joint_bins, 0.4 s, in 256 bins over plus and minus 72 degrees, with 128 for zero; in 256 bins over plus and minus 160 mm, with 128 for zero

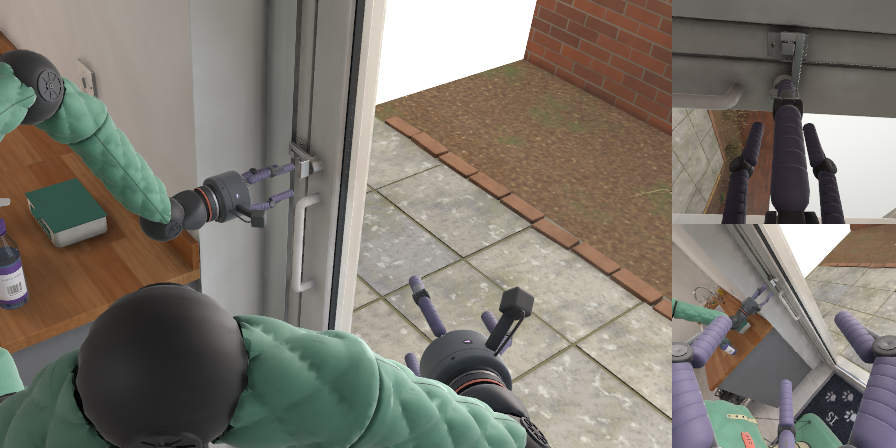R joints 28 -4 20 109 68 68 48, 491 -208 1416, 49 84 -24, 86 -50 3, 102. L joints 29 14 56 79 -32 -63 118, 668 362 1220, 100 1 0, 0 52 85, 52. Torso joints 447. Camera -34 -643 2041, 51 61 -60, 80 -60 7

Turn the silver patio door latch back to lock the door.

128 128 128 128 128 128 128 255 134 118 133 141 124 120 126 254 128
